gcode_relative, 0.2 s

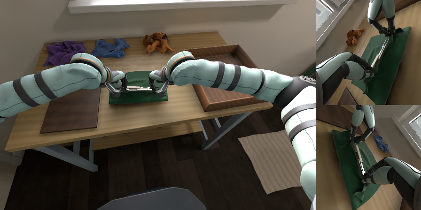R 550 -92 47, 1 0 -100, 88 47 1, 0, tips 13 39 105, 17 47 106, 3 37 105. L 566 40 47, 0 -1 -100, -85 53 0, 0, tips 13 -41 104, 18 -51 105, 3 -45 105. Base. Camera 203 -16 487, 52 -14 -84, -18 -98 5

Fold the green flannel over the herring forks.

T1 G91 G1 X-5.4 Y-0.2 Z6.6
T1 M100 (thumb) -0.4 1.3 -0.1
T2 G91 G1 X-8.1 Y-0.1 Z7.8
